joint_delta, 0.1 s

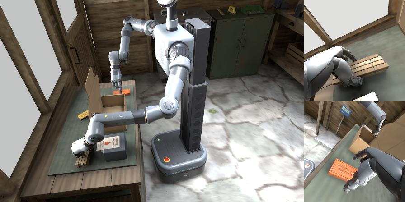R joints 56 79 -79 137 74 -33 -5, 414 -83 67, 0 4 -100, 24 97 4, 60, tips 17 -6 124, 28 98 125, 6 44 75, -13 40 67. L joints 30 55 -24 74 72 -53 5, 673 397 41, -2 -25 -97, -100 8 0, 35, tips 17 -10 124, 27 -80 125, 6 -44 75, -13 -40 67. Torso joints 715. Base. Camera 453 1160 893, -16 -77 -62, -96 26 -7

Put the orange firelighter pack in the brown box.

R500500500500501501499500t500500500i500501500m500500500r500500500 L500500500500500500500499t500498500i500503500m500500500r500500500 B500500500
